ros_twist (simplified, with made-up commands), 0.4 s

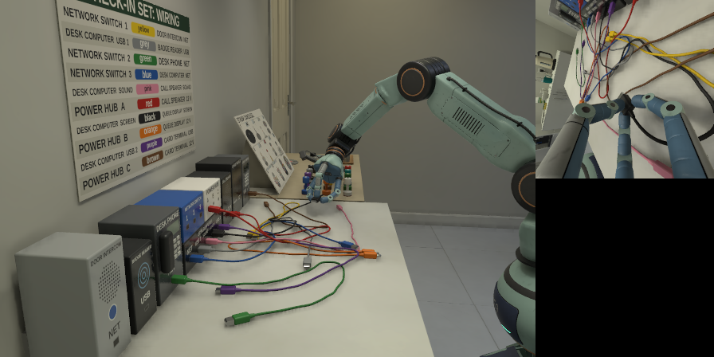R 479 -199 56, 25 79 -57, -16 -54 -82, 14, tips 0 -8 145, 17 10 146, -14 8 146. Base. Camera 393 1000 381, 18 -96 -22, -98 -19 -1

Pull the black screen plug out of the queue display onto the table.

twist: {linear: {x: -0.054, y: -0.019, z: -0.048}, angular: {x: -0.01, y: 0.00, z: 0.30}}
gripper: {position: 0.000}
thumb: {thumb_x: 0.000, thumb_y: -0.002, thumb_z: 0.002}
index: {index_x: 0.000, index_y: 0.000, index_z: 0.000}
middle: {middle_x: 0.000, middle_y: 0.000, middle_z: 0.000}
cmd_vel: {linear: {x: 0.000, y: 0.000}, angular: {z: 0.000}}
